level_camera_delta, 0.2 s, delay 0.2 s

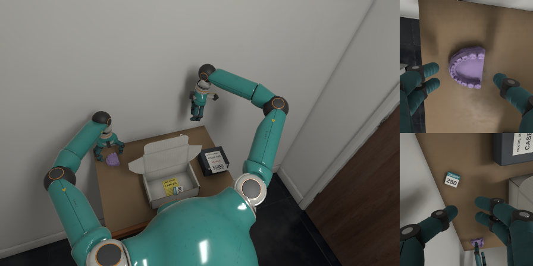R 54 837 860, -15 99 -3, 21 1 -98, 22, tips 0 -20 145, 12 19 147, -12 19 146. L -321 1015 738, 0 100 0, 90 0 44, 71, tips 0 45 145, 12 -44 146, -12 -44 147. Base. Camera 1067, 7 74 67, 100 -10 0

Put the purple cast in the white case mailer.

R500500500500500500501t500500500i500499500m500500500 L500514497500500500501t500500500i500500500m500500500 B500500500
